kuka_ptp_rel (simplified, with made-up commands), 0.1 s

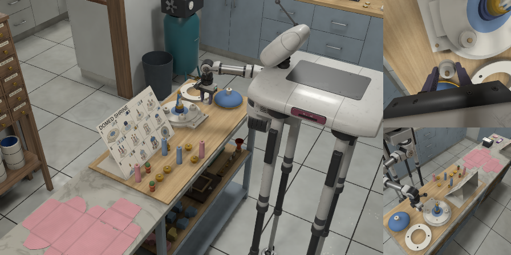R joints 83 92 -89 102 -87 91 -71, 670 -268 93, -1 1 -100, 100 -1 -1, 41. Torso joints 668. Base. Camera -309 1522 1477, 41 -68 -61, -86 -52 0

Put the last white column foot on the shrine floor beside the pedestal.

PTP_REL {A1 -4.16, A2 0.28, A3 0.17, A4 -4.74, A5 0.29, A6 0.20, A7 -2.88}
GRIP(30.6)
